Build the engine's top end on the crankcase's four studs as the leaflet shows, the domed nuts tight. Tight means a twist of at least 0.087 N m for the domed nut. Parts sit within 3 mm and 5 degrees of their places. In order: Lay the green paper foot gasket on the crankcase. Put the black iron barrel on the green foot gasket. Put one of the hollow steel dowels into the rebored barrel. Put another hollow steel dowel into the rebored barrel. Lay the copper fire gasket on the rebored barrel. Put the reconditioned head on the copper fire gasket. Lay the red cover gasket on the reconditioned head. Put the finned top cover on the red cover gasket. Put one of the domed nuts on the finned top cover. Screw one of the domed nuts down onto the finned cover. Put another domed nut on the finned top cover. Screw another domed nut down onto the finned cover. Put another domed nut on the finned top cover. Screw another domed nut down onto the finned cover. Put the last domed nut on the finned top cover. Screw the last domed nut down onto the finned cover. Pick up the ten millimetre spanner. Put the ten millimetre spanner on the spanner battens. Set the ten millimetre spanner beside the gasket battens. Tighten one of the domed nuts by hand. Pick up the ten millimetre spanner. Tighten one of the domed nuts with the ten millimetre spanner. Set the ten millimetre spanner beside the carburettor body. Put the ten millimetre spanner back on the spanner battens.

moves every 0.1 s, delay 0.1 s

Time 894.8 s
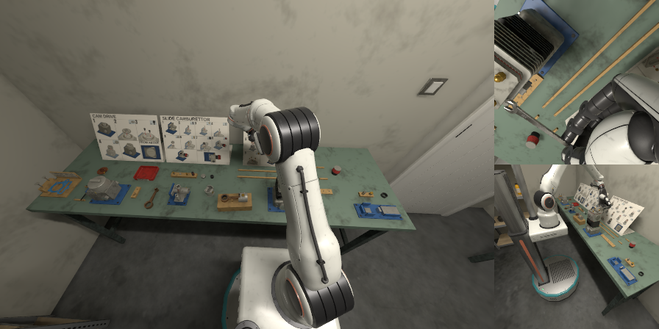C550 R548645405598519504481598506000t523556676i533577678m509576678r485561582l469559574e521555317 E503549

R517502499500509500500
R513503497501507500500
R509503497500505499500
R506502497500504499500
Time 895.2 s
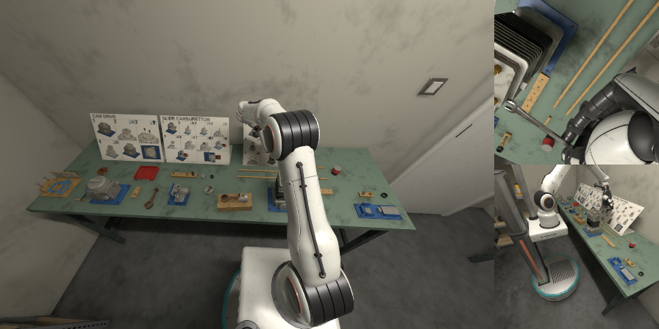C550 R555646404598519490482598509000t523556676i533577678m508576678r486561581l469559573e524559322 E503549

hold
hold
hold
R501499501
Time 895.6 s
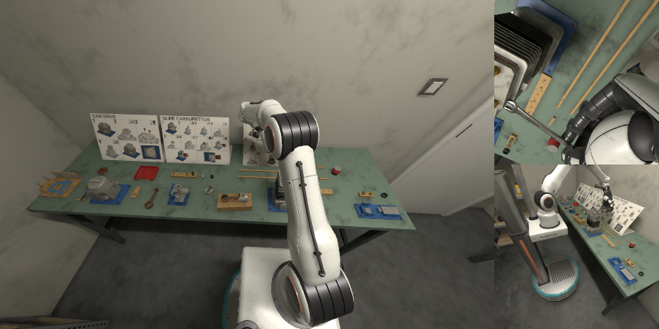C550 R556647403597518486483598509000t523556676i533577678m508576678r486561581l469559573e525560323 E503549

R501499502499500500500t498506498
R501499502497500500500
R500498501496500499500
R500498500496500499500
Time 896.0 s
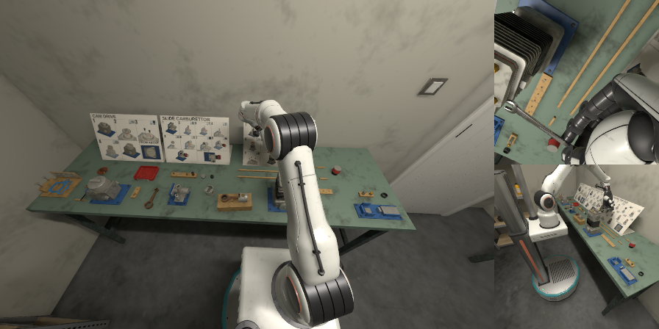C550 R556647405597517486483598506000t522556676i533577678m508576678r486561581l469559573e524562325 E503549

R500499499495500498500
R501499498495500498500
R501499498496500499500
R502499496497500499500
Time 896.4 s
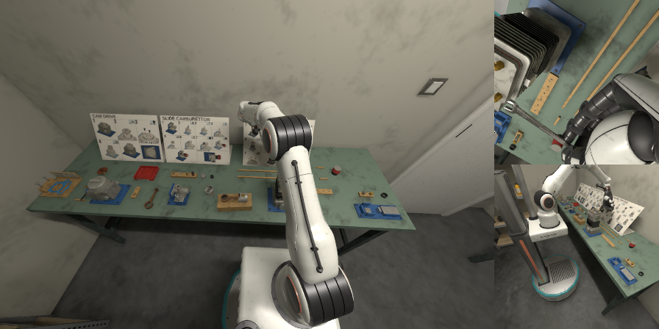C550 R556646404598514485486599500000t522556676i533577678m508576678r486561581l469559573e524565327 E503549

R502500494
R501503495
R501504497
R501503498
